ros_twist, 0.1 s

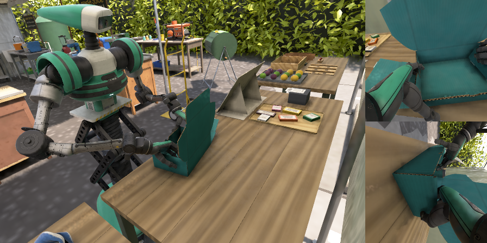R 516 -111 51, 73 4 -68, -6 100 0, 16, tips 16 34 123, 21 64 125, 4 65 124, -13 62 122, -27 64 109. L 427 109 44, 9 -47 -88, -96 -26 5, 96, tips 15 19 118, 25 -117 116, -1 -126 113, -12 -118 115, -29 -115 95. Base. Camera 944 -680 618, -49 74 -46, 86 51 -9

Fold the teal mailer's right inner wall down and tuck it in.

right_twist: {linear: {x: 0.006, y: -0.023, z: -0.008}, angular: {x: 0.00, y: 0.00, z: 0.00}}
right_gripper: {position: 0.000}
right_thumb: {thumb_x: 0.021, thumb_y: 0.108, thumb_z: -0.058}
right_index: {index_x: 0.000, index_y: -0.064, index_z: -0.030}
right_middle: {middle_x: 0.000, middle_y: -0.032, middle_z: -0.010}
right_ring: {ring_x: 0.000, ring_y: 0.000, ring_z: 0.000}
right_little: {little_x: 0.000, little_y: 0.000, little_z: 0.000}
left_twist: {linear: {x: 0.000, y: 0.000, z: 0.000}, angular: {x: 0.00, y: 0.00, z: 0.00}}
left_gripper: {position: 0.096}
left_thumb: {thumb_x: 0.001, thumb_y: 0.015, thumb_z: -0.005}
left_index: {index_x: -0.001, index_y: -0.019, index_z: -0.004}
left_middle: {middle_x: 0.000, middle_y: 0.000, middle_z: 0.000}
left_ring: {ring_x: 0.000, ring_y: 0.010, ring_z: 0.010}
left_little: {little_x: 0.000, little_y: 0.000, little_z: 0.000}
cmd_vel: {linear: {x: 0.000, y: 0.000}, angular: {z: 0.00}}
